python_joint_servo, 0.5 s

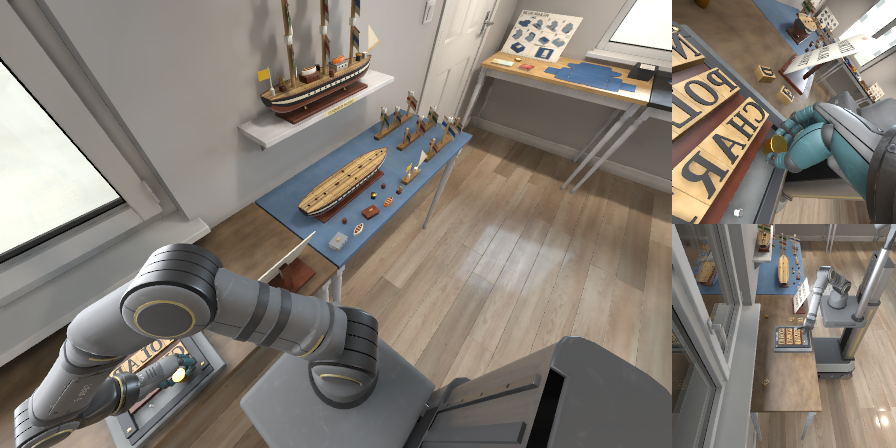R joints -33 43 27 94 146 -84 -12, 325 251 48, 1 0 -100, -7 -100 0, 22, tips 12 21 105, 20 56 105, 6 55 105. Torso joints 488. Base. Head -48 50. Camera -9 103 696, 43 -49 -76, -75 -67 0
arm.servo_j([-0.577, 0.756, 0.472, 1.644, 2.544, -1.473, -0.202])
arm.gripper.move(0.022)
arm.move_thumb(0.012, 0.021, 0.105)
arm.move_index(0.020, 0.056, 0.105)
arm.move_middle(0.006, 0.055, 0.105)
torso.move(0.488)
base.move(0.000, 0.000, 0.000)
head.move(-0.843, 0.865)

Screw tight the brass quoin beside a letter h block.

arm.servo_j([-0.482, 0.833, 0.537, 1.531, 2.653, -1.557, 0.008])
arm.gripper.move(0.027)
arm.move_thumb(0.012, 0.019, 0.105)
arm.move_index(0.020, 0.059, 0.105)
arm.move_middle(0.006, 0.059, 0.105)
torso.move(0.487)
head.move(-0.842, 0.864)
